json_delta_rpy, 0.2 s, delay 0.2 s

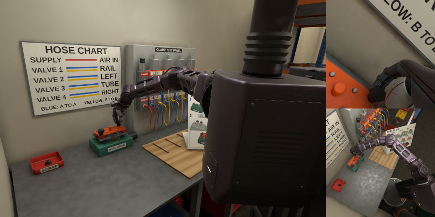R 480 -584 121, 0 0 -100, 66 -75 0, 22, tips 7 20 104, 21 54 105, 6 57 106, -8 33 49, -18 34 44. Base. Camera 203 325 497, 4 -95 -30, -100 -5 4

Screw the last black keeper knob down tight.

{"arm": {"position": {"x": 0.3, "y": -0.1, "z": -0.2}, "rotation": {"roll": 0.0, "pitch": 0.0, "yaw": -5.9}, "grip": 0.09, "thumb": {"thumb_x": 1.7, "thumb_y": 0.3, "thumb_z": -0.2}, "little": {"little_x": -0.3, "little_y": 1.2, "little_z": -0.9}}}
